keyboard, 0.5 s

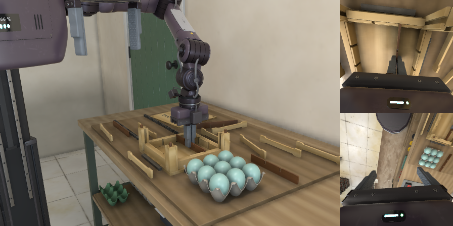R -106 35 564, 0 100 -1, 65 1 76, 110. L 51 368 930, -1 100 2, 87 0 49, 3. Base. Camera 416, -1 28 96, 100 3 0

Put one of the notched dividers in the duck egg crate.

L> f6 z11
